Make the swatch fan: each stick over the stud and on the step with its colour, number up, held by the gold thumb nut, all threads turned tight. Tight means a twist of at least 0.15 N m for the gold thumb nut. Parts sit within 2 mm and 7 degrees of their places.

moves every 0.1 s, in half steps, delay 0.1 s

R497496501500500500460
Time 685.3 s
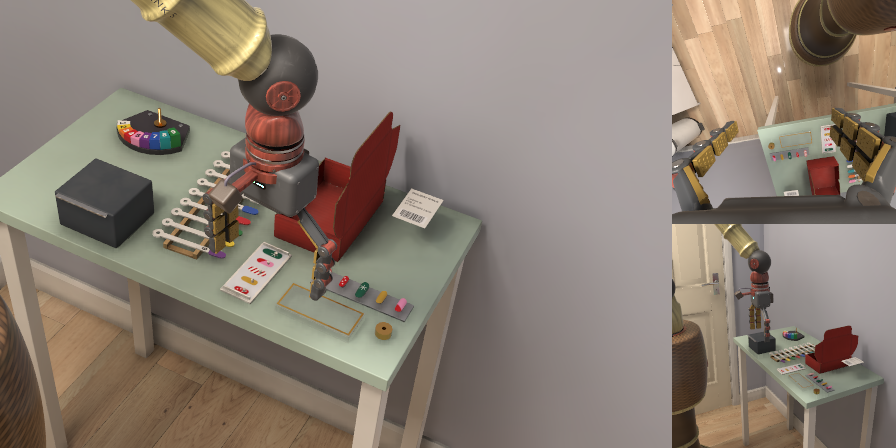C541 R491693449499600500419499559132e411558434

R496500509500500500460
R494506524501500498460
R487516549499494497500
R481524573499488497460
R477534597500474500460
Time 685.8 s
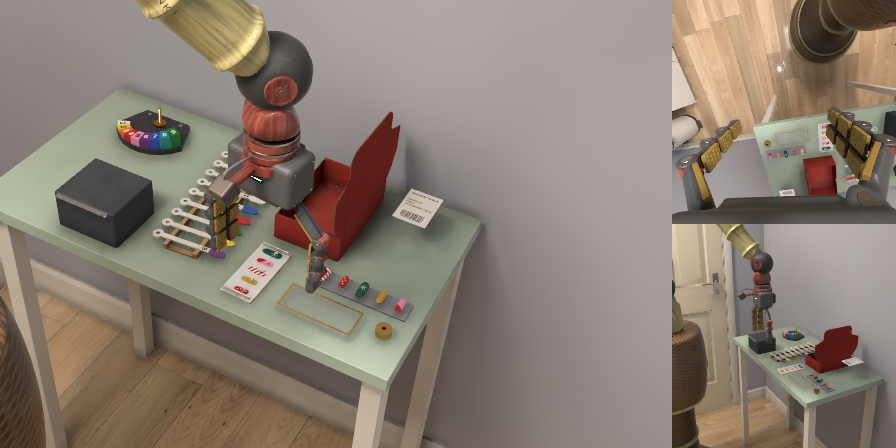C541 R490696456500600499417500556120e412558436

R473542614502458501460
R472546623502444501460
R473544626503434499460
R473542626503430499460
R473542626503430499460
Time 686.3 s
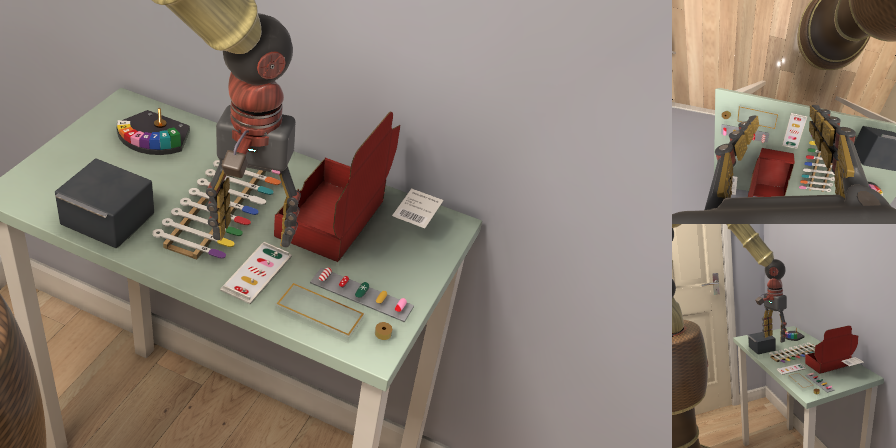C541 R484707485500600499401500517074e417563449

R471544625503430499460
R473544626503430499460
R473544626503430499464
R475542627503430499500
R473544626502430501500
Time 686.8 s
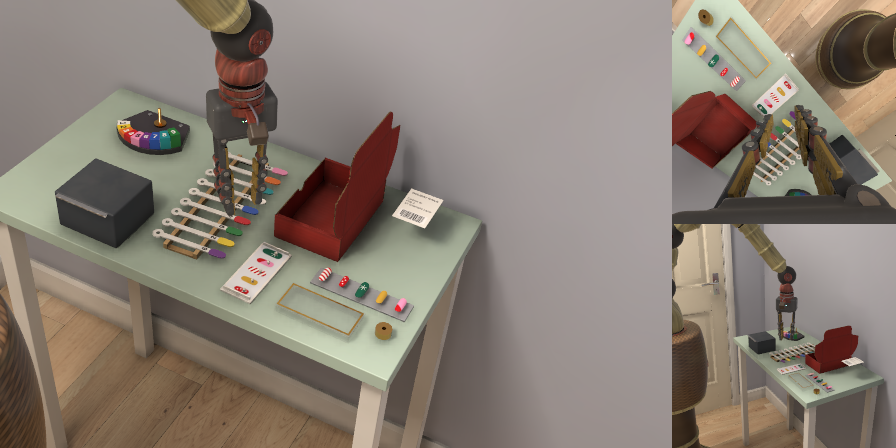C541 R478719517500600499409500458029e422572467

R473546626502430501500
R472550623503432499500
R473550621503436499500
R477552612503446499500
R480552599503460499500
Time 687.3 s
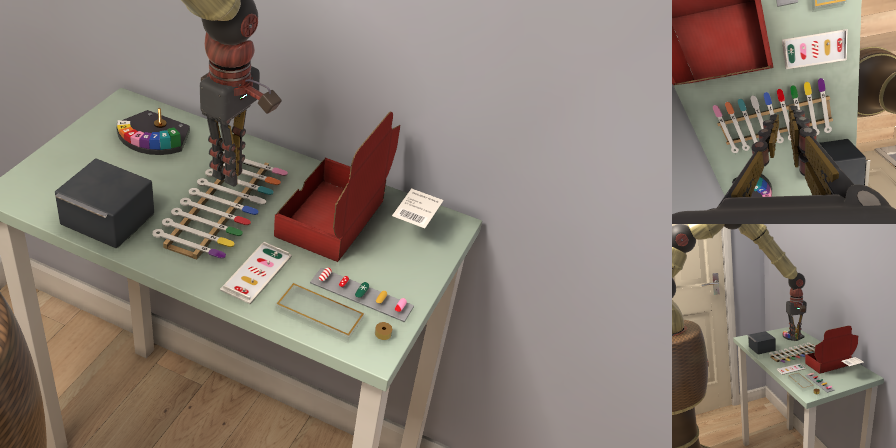C541 R471732549500600499447499415015e425586488

R484554576504476501500
R488550554504488501500
R495544530
R498534513
R502520501
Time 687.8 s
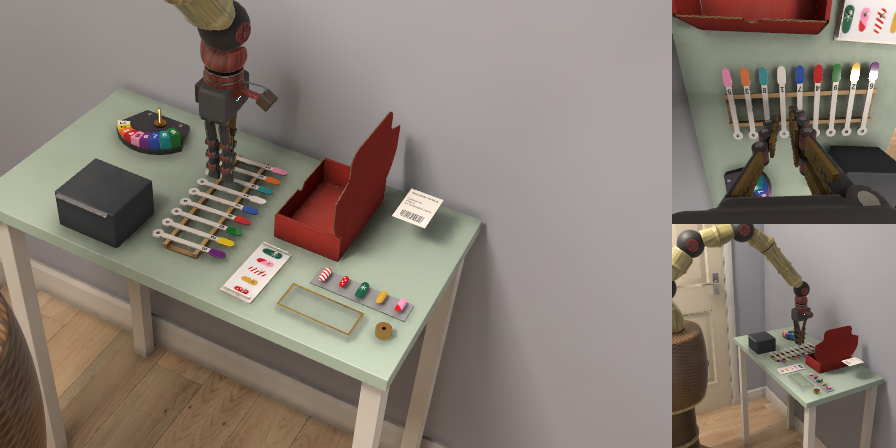C541 R468745564500600500461500408015e426601501

hold
R501498498
hold
hold
hold
R501496496
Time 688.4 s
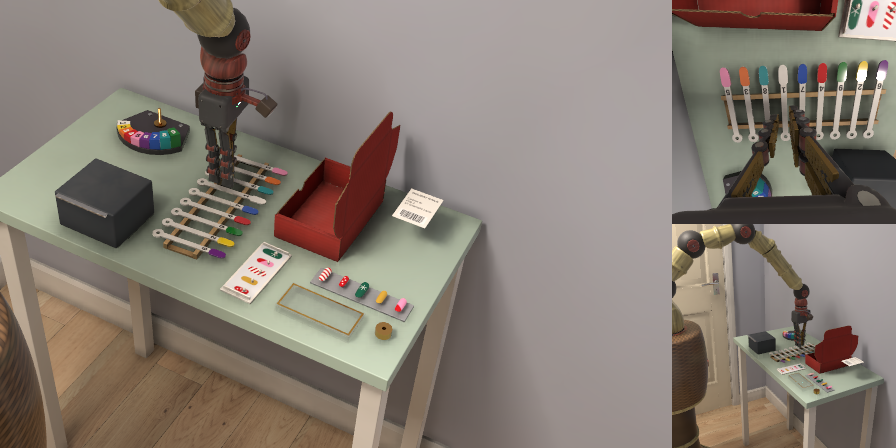C541 R468748565500600500461500408015e426603502

R502492494
hold
hold
hold
R501500498
R502512497
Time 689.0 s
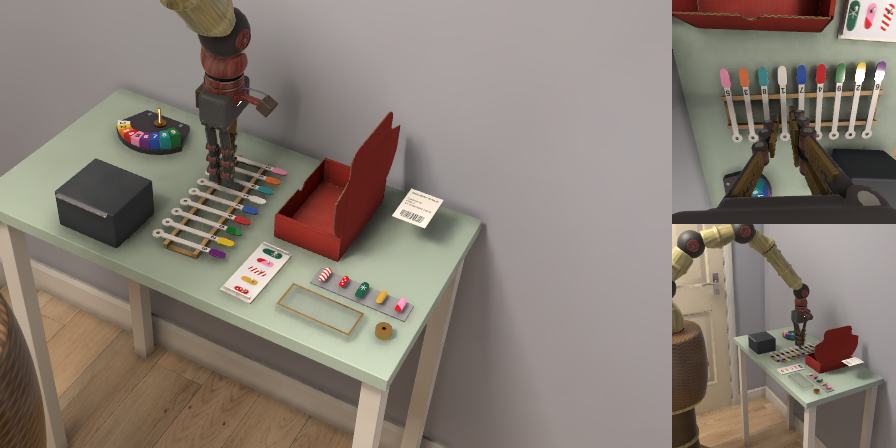C541 R468747564500600500461500408015e426602502

R503526495
R503530495
R502526497
R501512498
hold
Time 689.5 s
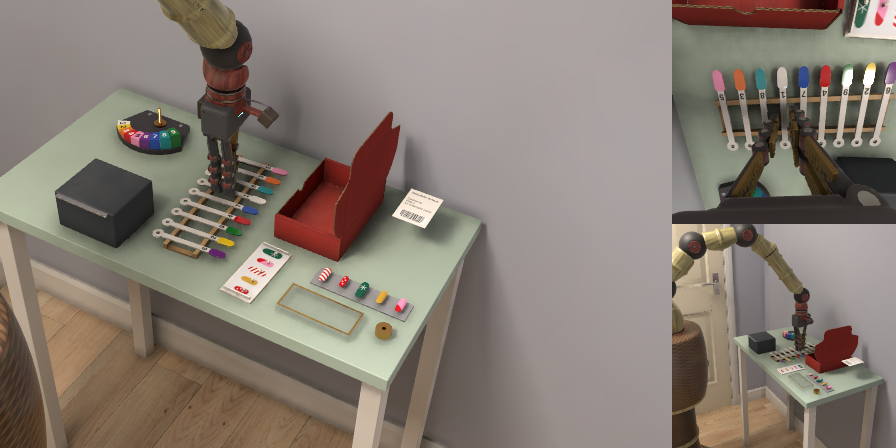C541 R469753564500600500461500408015e428606504

R499496497
hold
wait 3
R499498497500500500484
hold
hold
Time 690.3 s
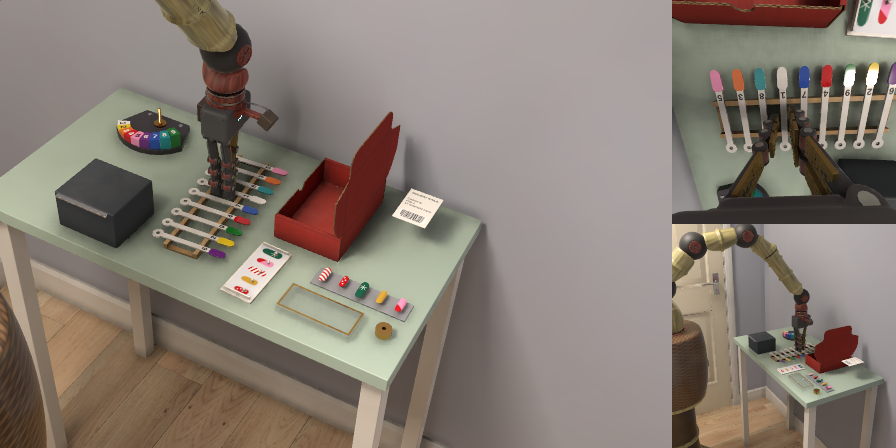C541 R469754564500600500461500408016e428607504

hold
hold
hold
hold
hold
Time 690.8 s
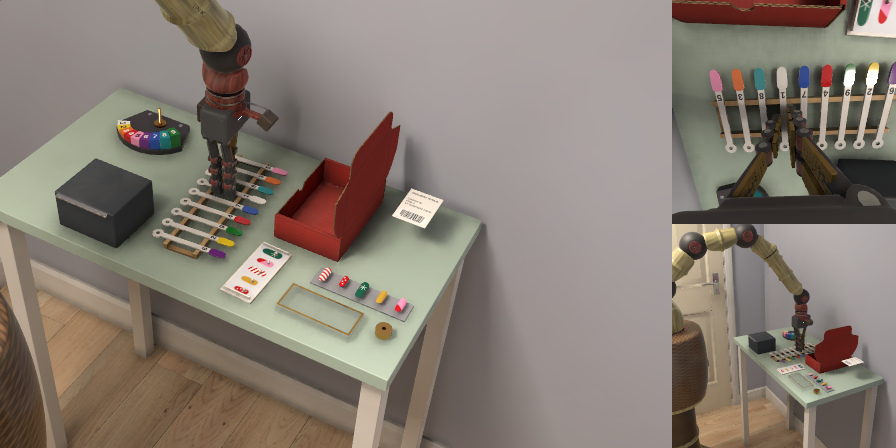C541 R469754564500600500461500408009e428607504

hold
hold
R499482497
R497462501500502500500
R487438513500512500500
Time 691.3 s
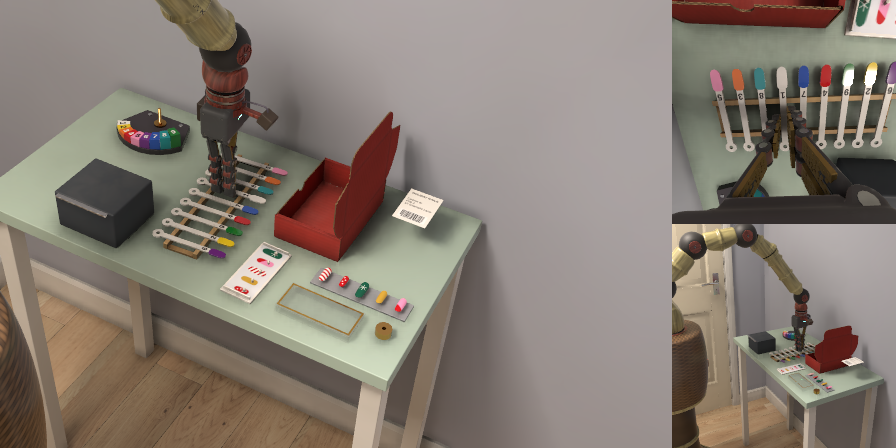C541 R469752564500600500461500408008e428606504

R472428525500528500500
R459432538500554500500
R451442547499574502500
R450456551501586503500
R451464549502590501500
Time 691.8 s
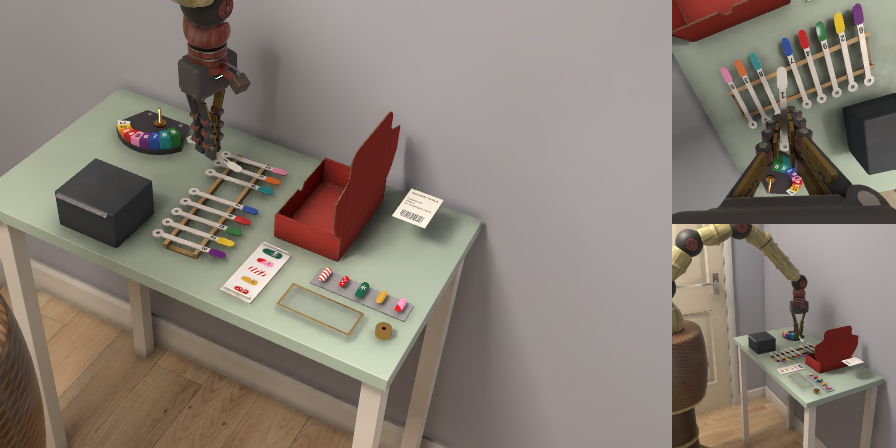C541 R460737573500600500427500432008e420598503

R451468547502590501500
R451468547502590501500
R449472548502590501500
R447476549502590501500
R447480549501590503500
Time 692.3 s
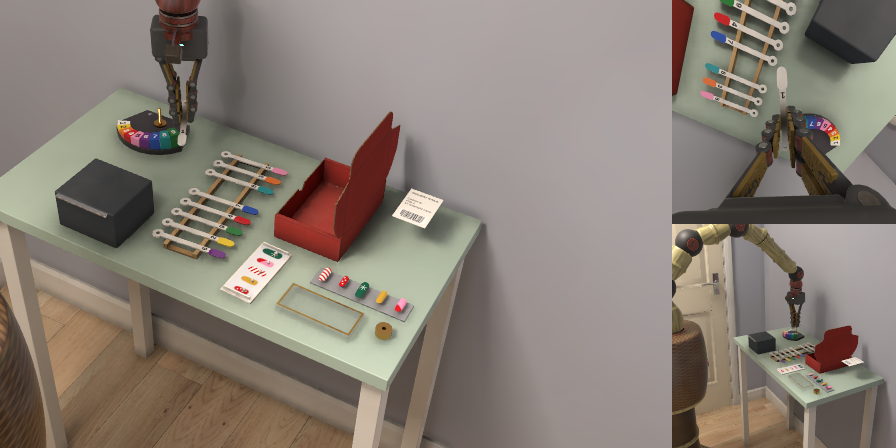C541 R447730586501600500400501504008e412597508

R447484549501590503500
R448488550502590501500
R447494549502590501500
R445504548502588501500
R448512547502586501500
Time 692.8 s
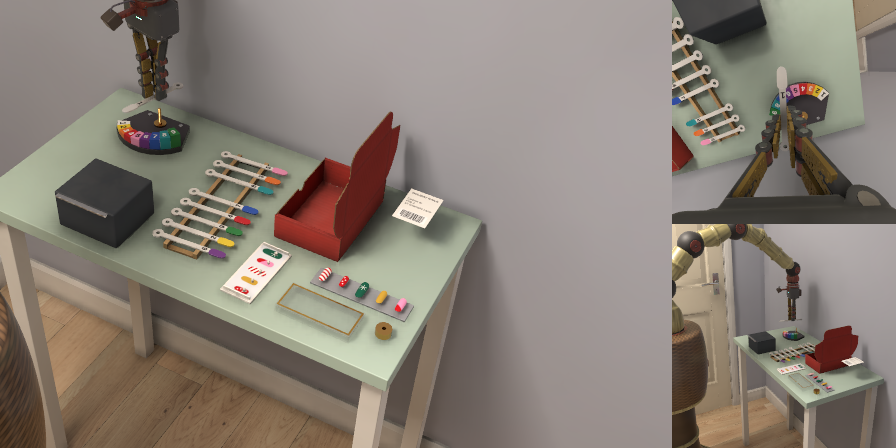C541 R433728599500600500432500574008e405600514

R450524544502580501500
R452530540502570501500
R462538533502550501500
R473542523502530501500
R487538508502514501500
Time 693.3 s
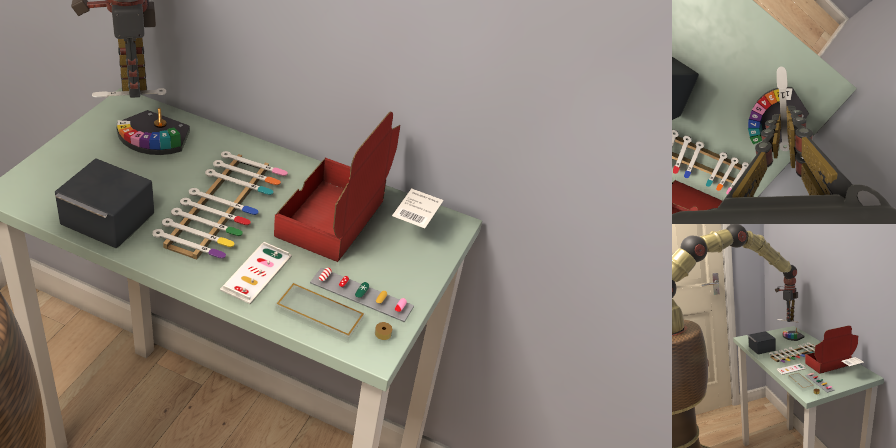C541 R422736610500600499484501599008e400610522

R494528501
R499512497503502499500
hold
hold
hold
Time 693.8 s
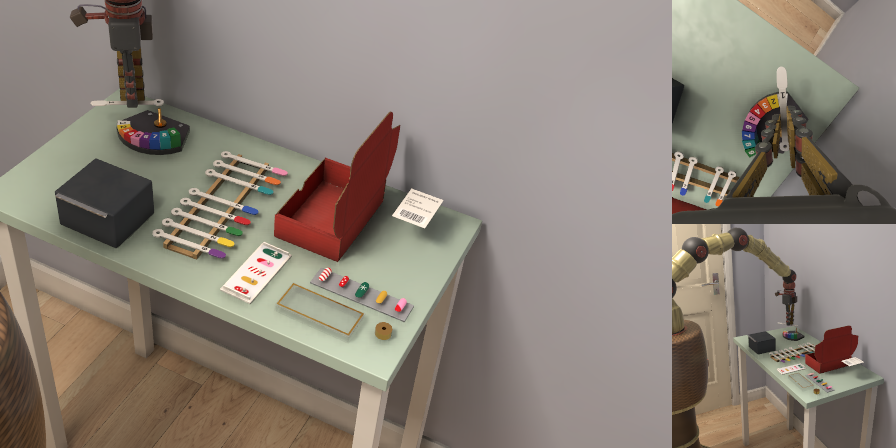C541 R421742611500600500489500599008e399614524

hold
R501498496
R501500496
R501502496
R501504496
R501504496
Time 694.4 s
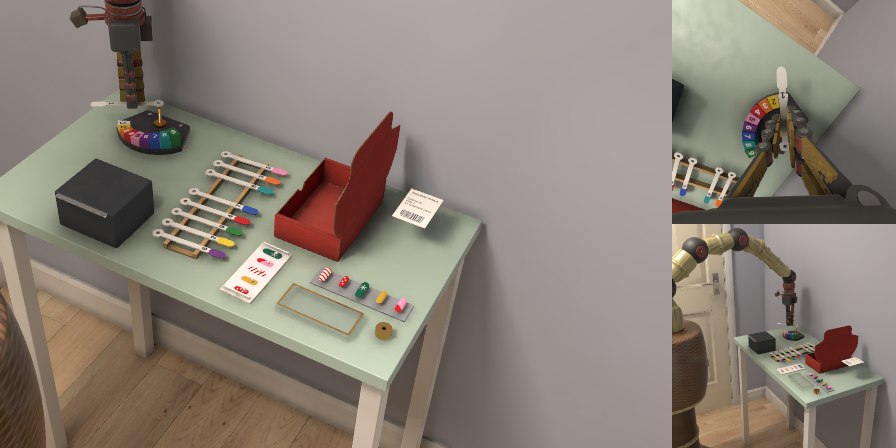C541 R421743611500600500489500599008e399615524

R501502496
R499500497
R499500497
R499502497
hold
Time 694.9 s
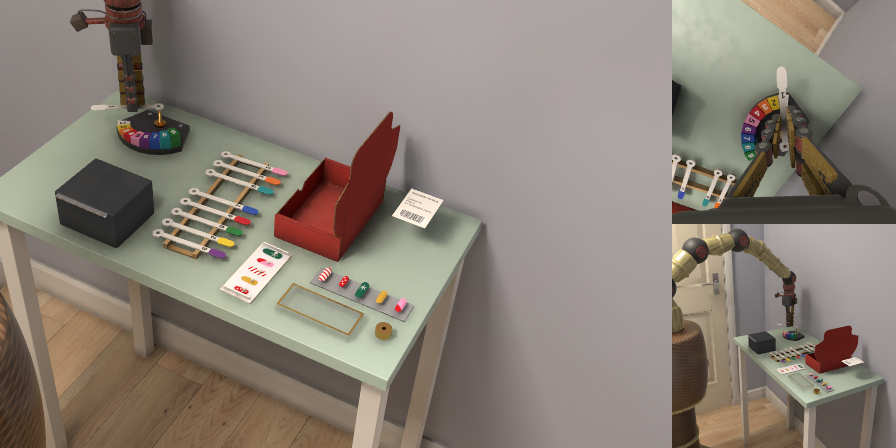C541 R421744611500600500489500599008e399616525

R501502498
R499504497
R501508496
R501506496500500500500
R499506497
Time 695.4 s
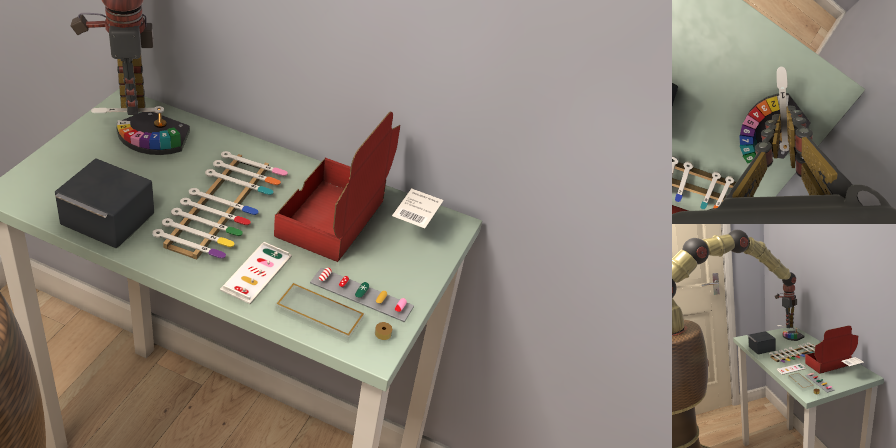C541 R421746611500600500489500599008e399617525

R499506497
R499508497
R501508496
R499506497
R499506497
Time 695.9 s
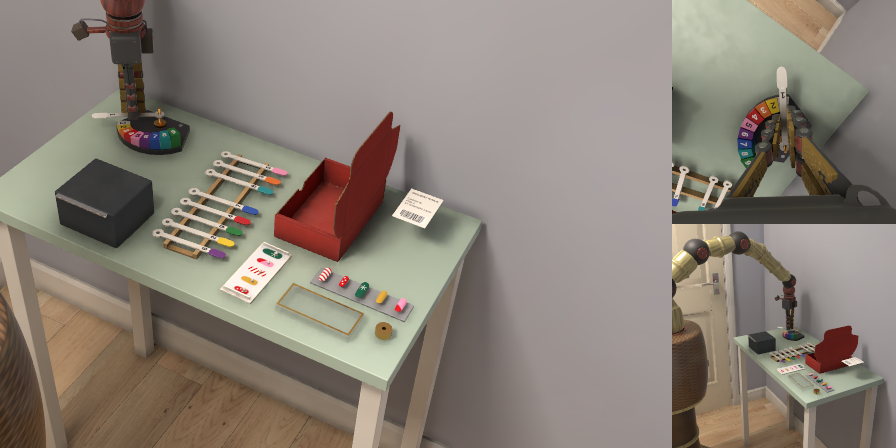C541 R421749611500600500488500599008e400619526

R499506497
R499508497
hold
R501500496
hold
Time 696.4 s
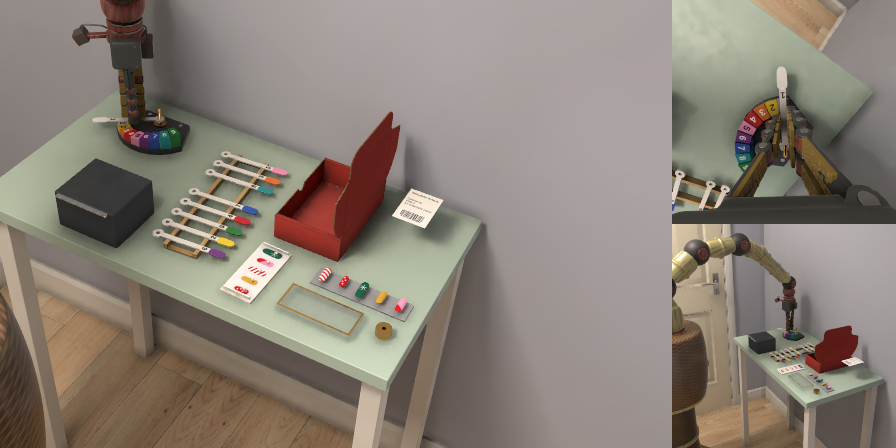C541 R421752611500600500489500599008e400621526

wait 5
R499496497500500500510
R499496497500500500507
hold
hold
hold
hold
